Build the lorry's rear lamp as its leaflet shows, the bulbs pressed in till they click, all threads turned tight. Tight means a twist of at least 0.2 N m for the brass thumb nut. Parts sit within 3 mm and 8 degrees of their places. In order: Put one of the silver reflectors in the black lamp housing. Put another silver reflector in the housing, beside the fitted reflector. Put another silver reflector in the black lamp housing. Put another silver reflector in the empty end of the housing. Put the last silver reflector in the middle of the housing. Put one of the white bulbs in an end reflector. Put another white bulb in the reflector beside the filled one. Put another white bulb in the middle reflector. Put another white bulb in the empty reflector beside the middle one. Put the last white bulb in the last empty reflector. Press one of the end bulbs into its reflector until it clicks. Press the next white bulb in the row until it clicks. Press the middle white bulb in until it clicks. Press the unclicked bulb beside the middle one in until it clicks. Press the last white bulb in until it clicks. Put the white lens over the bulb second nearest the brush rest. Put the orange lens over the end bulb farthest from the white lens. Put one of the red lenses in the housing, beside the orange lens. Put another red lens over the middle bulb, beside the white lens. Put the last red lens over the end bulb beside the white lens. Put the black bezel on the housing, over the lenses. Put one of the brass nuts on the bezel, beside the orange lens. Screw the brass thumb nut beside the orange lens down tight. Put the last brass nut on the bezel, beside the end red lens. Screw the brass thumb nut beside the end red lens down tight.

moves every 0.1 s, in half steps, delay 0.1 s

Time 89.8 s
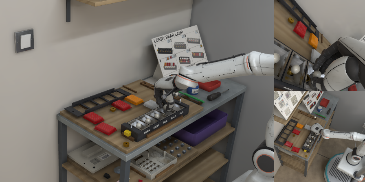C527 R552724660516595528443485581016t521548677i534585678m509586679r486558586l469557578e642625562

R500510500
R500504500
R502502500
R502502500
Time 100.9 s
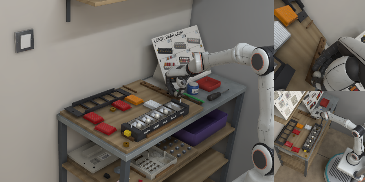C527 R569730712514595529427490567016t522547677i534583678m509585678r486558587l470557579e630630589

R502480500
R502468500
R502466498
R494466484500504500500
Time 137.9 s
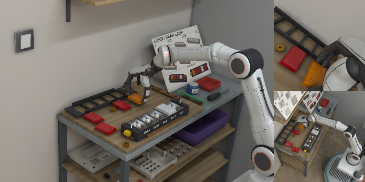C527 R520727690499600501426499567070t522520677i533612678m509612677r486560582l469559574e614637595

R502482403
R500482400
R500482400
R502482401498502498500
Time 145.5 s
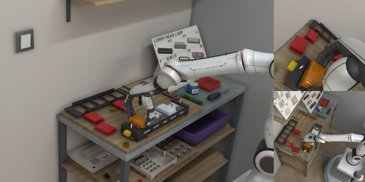C527 R522721627504600505425500566070t521520677i534612678m508612678r485560582l469559574e637625564

R500506500
R502506500
R502504500
R502506500
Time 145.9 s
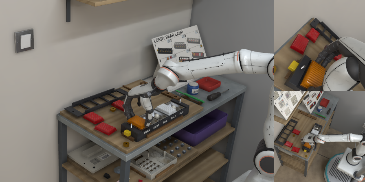C527 R521722627505600505425501566070t521520677i534612678m508612678r485560582l469559574e635625564

R502508502
hold
R502500500
hold
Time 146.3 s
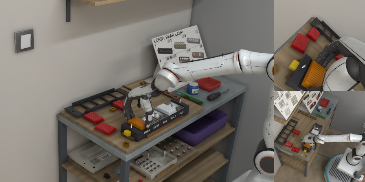C527 R521723627505600505425501566070t521520677i534612678m508612678r485560582l469559574e635625564

R502500500
Rt501505499i500498500
Rt500502500i500499500m500499500
Rt500499500i500501500m500501500
Rt500499500m500502500
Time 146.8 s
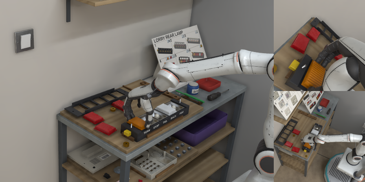C527 R521724627505600505425501566072t521519677i534612678m508612678r485560582l469559574e635625564

Rt500498500i500502500m500502500
Rt500498500i500503500m500503500
Rt500497500i500504500
Rt500498500m500502500
Ri500501500r500499502l500499502
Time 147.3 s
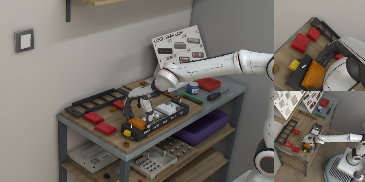C527 R521724627505600505425501566079t521516677i534616678m508616678r485560582l469559574e635625564

Rr500497505l500500504
Rr500499504l501498507
Rt500501500r500500503
Rr500500503l500500502
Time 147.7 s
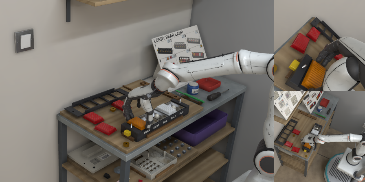C527 R521724627505600505425501566080t521516677i534617678m509616678r486558587l469557580e635625564

R502494500r500500503l500500502
R502478500r500500503
R500458500r500500503
R486444499r500500503l501499501
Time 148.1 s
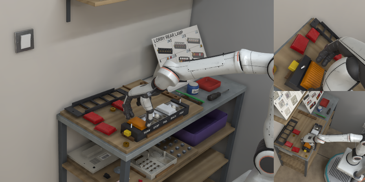C527 R521721627505600505425501566079t521516677i534617678m509616678r486558590l469557583e636625564

R466446499498496502500r500499502l501499501
R440474498498492502500r500499502l501499501
R419506498496490504500
R411524497496490504500
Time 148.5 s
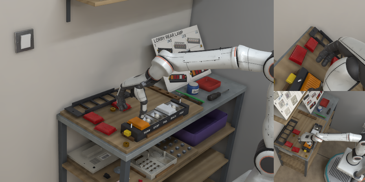C527 R511713626504600504423500564079t521516677i534617678m508616678r486557593l470555584e632626565

R415526496497490506500
R423534496497490506500
R435540496499492506500
R458544498499496506500
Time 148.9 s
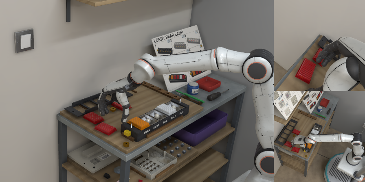C527 R493720626502600501418501558079t521516677i534617678m509616678r486557594l470555584e617630571

R480544498499498506500
R494526501
R502508500
hold
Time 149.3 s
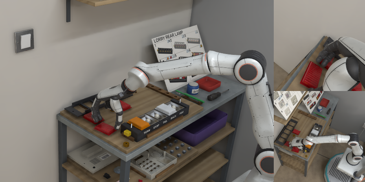C527 R488727626499600501417499556079t521516677i534617678m509616678r486557594l470555584e611632574

hold
R502504500
R504508500
R504512500
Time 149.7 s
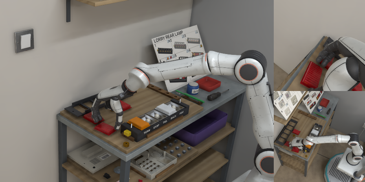C527 R488728625499600501417499556079t521516677i534617678m509616678r486557594l470555584e611632573

R504512502
R504508500
R504504500
R508500495
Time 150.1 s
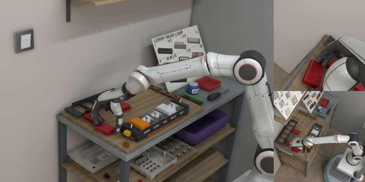C527 R488730625499600501417499556079t521516677i534617678m508616678r486557594l470555584e610632574

R512500495
R508498495m501500500
R500498502
R495498507
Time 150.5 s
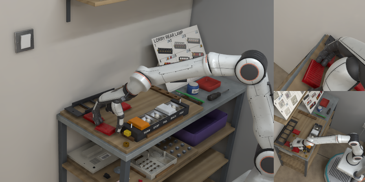C527 R489731625499600501417498556079t521516677i534617678m509617678r486557594l470555584e611632573

R491500509
R492508505
R498514502
R502510500
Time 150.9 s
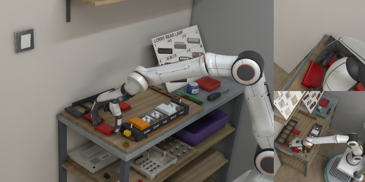C527 R487732626499600501417499556079t521516677i534617678m509617678r486557594l470555584e609633574

hold
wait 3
Rt500505500i500495500m500494500
Rt500510500m500489500
Rt500505500i500495500m500495500
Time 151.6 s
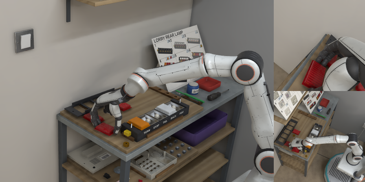C527 R487733626499600501417499556077t521518677i534615678m509616678r486557594l470555584e609633575

R504500500t501500500i500500501m499500500
Rt501504499i500498500m499498499r500500498l500500498
Rt501506499r500500496l501500496
Ri500496499m500496499r500500496l501501496
Rt500506500r500500496l501501496
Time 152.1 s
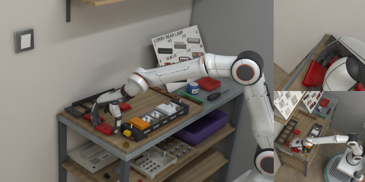C527 R487733626499600501417499556071t521520676i534613678m509613678r486557591l470555582e609633575

Rr500500496l501501496
Rm500496500r500501496
Rr500501496l500501497
R502498500
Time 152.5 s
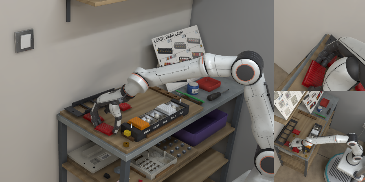C527 R487733626499600501417499556071t521521677i534613678m509613678r486557586l470557577e609633575

R504494502r499501497l500501498
R504482502
R504464500
R510446503m500496499r500502499
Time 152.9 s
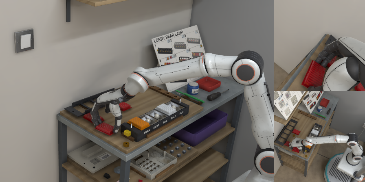C527 R487732626499600501417499556071t521520677i534612677m509612678r486558582l469558575e609633574

R527428507500502502500
R554432517500504502500
R581454526500506500500
R599480530500510498500
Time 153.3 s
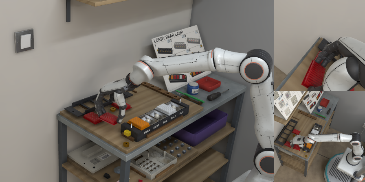C527 R493719628498600501418497558071t521520677i534612677m509612678r486560582l469558574e617630572

R606492532500510498500
R608496533500510498500
R608496533500510498500
R591502529500508496500
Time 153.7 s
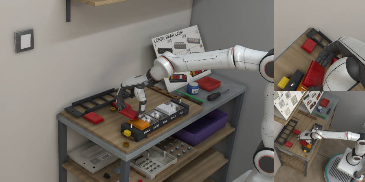C527 R515716635497600501423497563071t521520677i534612677m509612678r486560582l469558574e632626567

R571514523500506496500
R544516514
R519508504500502498500
R506500501
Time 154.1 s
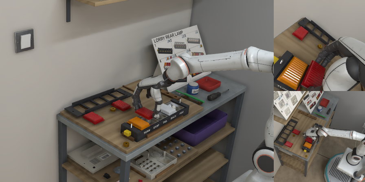C527 R530718640498600501426498567071t521520677i534612677m509612678r486560582l469558574e640625563

hold
R502500500500500498500
hold
hold
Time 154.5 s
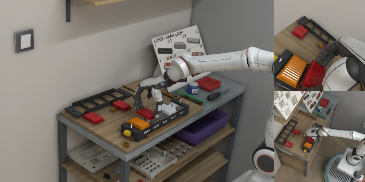C527 R531718640499600501426498567071t521520677i534612677m509612678r486560582l469558574e640625563

R506508495502500498500
R511518491502500496500
R509516493
R504508498
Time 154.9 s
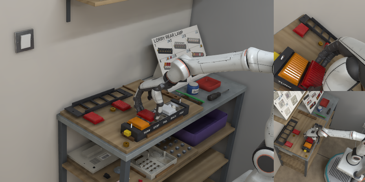C527 R532720639501600502426499567071t521520677i534612677m509612678r486560582l469558574e640625563

R502504500
R502506500
R502508500
R502508500
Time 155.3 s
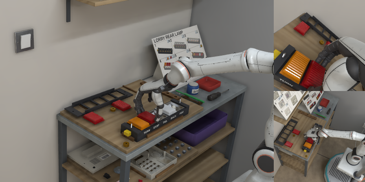C527 R532722638501600502426499567071t521520677i534612677m509612678r486560582l469558574e640625563

R502504500
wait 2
Rt500503500i500498500m500498500
Rt500499500i500499500m500499500
Ri500501500m500501500
Rt500499500i500502500m500502500
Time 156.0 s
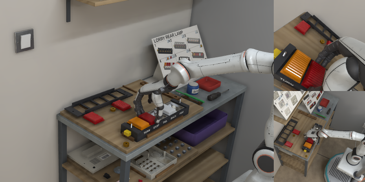C527 R532724638501600502426499567072t521519677i534612678m509612678r486560582l469558574e640625563

Rt500498500i500503500m500503500
Rt500497500i500503500m500503500
hold
Rr500498503l500498503
Rm500501500r500496505l501497504
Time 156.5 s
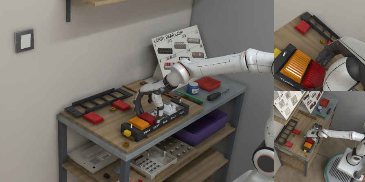C527 R532724638501600502426499567079t521516677i534616678m509616678r486560582l469558575e640625563

Rr500498509l501497505
Rl501498504
Rr500501505l501500502
Rr500500503l501500502
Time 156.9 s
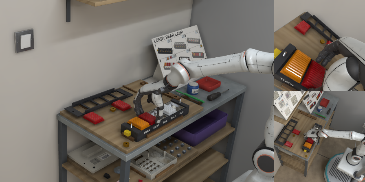C527 R532724638501600502426499567079t521516677i534616678m509617678r486557592l470554581e640625563

R502486500t501500500l500500502
R500464500l500500502
R480454504l500501502
R446468507
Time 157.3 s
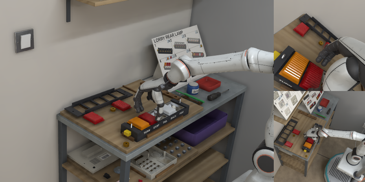C527 R531719639500600502426499567079t521516677i534616678m509617678r486557593l470554583e641625562

R417490510
R403504512
R399510510500500502500
R399512510500500504500
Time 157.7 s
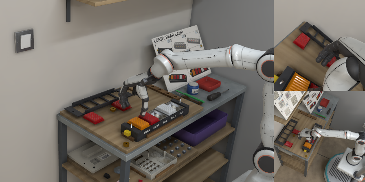C527 R513717641502600501426501567079t522516677i534616678m509617678r486557593l470555584e629626569

R397512512
R401512512
R399512512501500506500
R402512510
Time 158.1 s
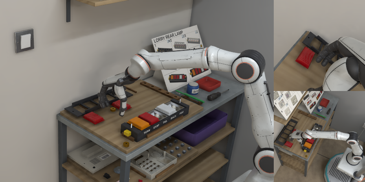C527 R490720644502600501426501567079t522516677i534616678m509617678r486557593l470555584e610633578

R418520508
R446532507
R474530505
R492514503
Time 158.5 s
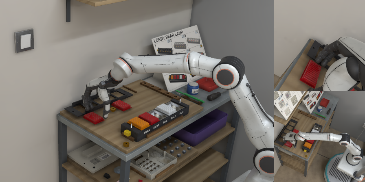C527 R475726645501600501426500567079t522516677i534616678m509617678r486557594l470555584e596642583

hold
hold
hold
R504502500500500502500
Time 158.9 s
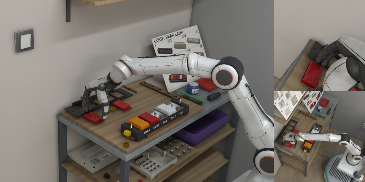C527 R474727645499600501426499567079t522516677i534616678m509617678r486557593l470555584e595643583

R506506499
R504510502
R502510502
R502508500
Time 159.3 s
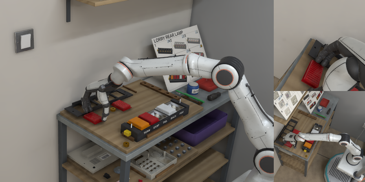C527 R474729646499600501426498567079t522516677i534616678m509617678r486557593l470555584e595643583

R504504500
R508502495
R511502493
R513502491
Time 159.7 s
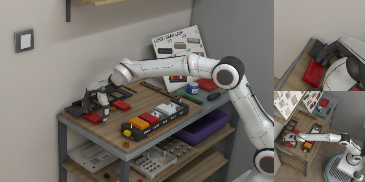C527 R475730645498600502426498567080t522516677i534616678m509618678r486557593l470555584e595643583

R513502491
R513502491
R515502488
R515502488m499498501
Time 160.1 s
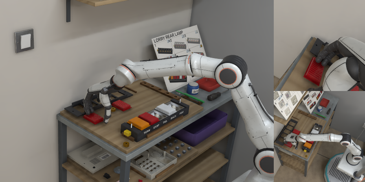C527 R477730643498600502426497567080t522516677i534616678m509618678r486557593l470555584e598640581

R513502491m499498501
R513502491m499498500
R513502491
R508498495m500498500
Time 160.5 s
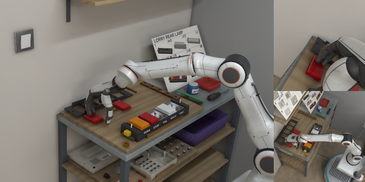C527 R479730641498600502426497567080t522516677i534616678m508617678r486557593l470555584e599639580

R500494502m501498500
R491494511
R486496518m501500500
R489498513m500501500
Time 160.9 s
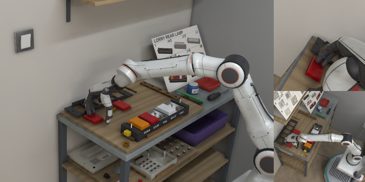C527 R477729643499600501426498567079t522516677i534616678m509615678r486557593l470555584e598641581

R498498504
hold
Rm500501500
hold
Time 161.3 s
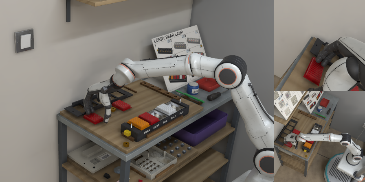C527 R476730643499600501426498567079t522516677i534616678m509616678r486557593l470555584e597641582

R502502500
R504508500
R508508497
R511506493
R515506490
